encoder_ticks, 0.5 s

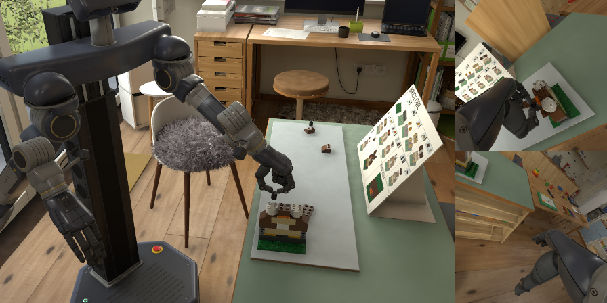R joints 99 47 -62 135 60 -100 11, 335 -330 894, 0 0 -100, 100 1 0, 96, tips 15 -12 123, 21 106 124, 4 106 125, -13 107 122, -28 104 102. L joints 7 59 -45 87 7 -115 62, 565 106 905, 0 0 -100, -85 -52 0, 3, tips 17 -33 107, 18 -58 108, 6 -45 63, -10 -43 56, -22 -42 51. Torso joints 473. Base. Camera 1083 -692 1601, -56 65 -51, 76 65 0
3173,2580,1339,3581,2727,909,2168,96,15,-12,123,21,106,124,4,106,125,-13,107,122,-28,104,102,2131,2722,1540,3037,2126,744,2758,3,17,-33,107,18,-58,108,6,-45,63,-10,-43,56,-22,-42,51,473,0,0,2048

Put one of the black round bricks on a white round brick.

3173,2580,1339,3581,2727,909,2168,96,15,-12,123,21,106,124,4,106,125,-13,107,122,-28,104,102,2134,2721,1540,3040,2126,744,2756,0,18,-39,103,19,-52,106,6,-45,63,-11,-43,55,-21,-42,51,473,0,0,2048
